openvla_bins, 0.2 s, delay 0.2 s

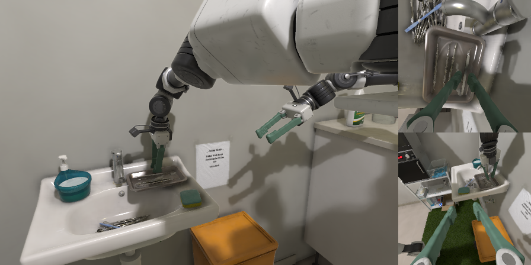R 223 9 848, -80 58 -14, -35 -25 90, 45. L -161 129 950, -14 90 40, -40 -42 81, 16. Camera 1236, -2 -96 -28

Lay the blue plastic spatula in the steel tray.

128 128 128 128 128 128 93 132 124 106 123 146 139 53
